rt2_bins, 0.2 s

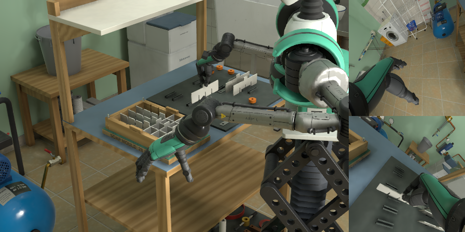R 397 -463 908, 0 0 -100, 83 -56 0, 0, tips 15 40 125, 16 54 126, 7 43 70, -9 40 62, -21 39 56. L 336 449 1069, 0 0 -100, -100 0 0, 96, tips 15 12 123, 21 -106 124, 4 -106 125, -13 -107 122, -28 -104 102. Base. Camera 46 1548 1833, 21 -86 -47, -98 -22 -3

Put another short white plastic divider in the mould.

0 128 128 133 128 128 128 255 128 128 128 128 128 128 128 128 127 128 128 127 128 128 127 128 128 128 128 128 128 0 128 128 128 128 128 128 128 128 128 128 128 128 128 128 128 128 128 128
